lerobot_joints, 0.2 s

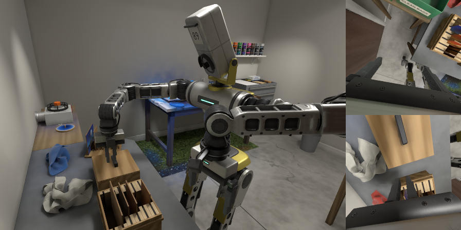R joints 85 37 -88 90 -94 89 158, 489 -167 182, 1 0 -100, -96 26 -1, 15. L joints 130 60 -125 112 -72 84 -135, 400 280 280, 0 0 -100, 0 -100 0, 110. Torso joints 463. Base. Camera 737 530 650, -59 -72 -35, -78 62 4
{"right_j1.pos": 85.3, "right_j2.pos": 37.2, "right_j3.pos": -88.2, "right_j4.pos": 90.3, "right_j5.pos": -94.0, "right_j6.pos": 88.5, "right_j7.pos": 158.3, "right_grip.pos": 14, "left_j1.pos": 129.8, "left_j2.pos": 59.6, "left_j3.pos": -124.8, "left_j4.pos": 111.7, "left_j5.pos": -72.0, "left_j6.pos": 83.9, "left_j7.pos": -134.9, "left_grip.pos": 100, "t1.pos": 462.8, "forward.pos": 0.0, "left.pos": 0.0, "turn_left.pos": 0.0}

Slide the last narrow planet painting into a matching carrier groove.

{"right_j1.pos": 84.8, "right_j2.pos": 45.2, "right_j3.pos": -87.7, "right_j4.pos": 92.7, "right_j5.pos": -93.5, "right_j6.pos": 88.9, "right_j7.pos": 154.4, "right_grip.pos": 14, "left_j1.pos": 129.9, "left_j2.pos": 59.6, "left_j3.pos": -124.8, "left_j4.pos": 111.7, "left_j5.pos": -72.0, "left_j6.pos": 83.9, "left_j7.pos": -134.8, "left_grip.pos": 100, "t1.pos": 462.8, "forward.pos": 0.1, "left.pos": 0.0, "turn_left.pos": 0.0}
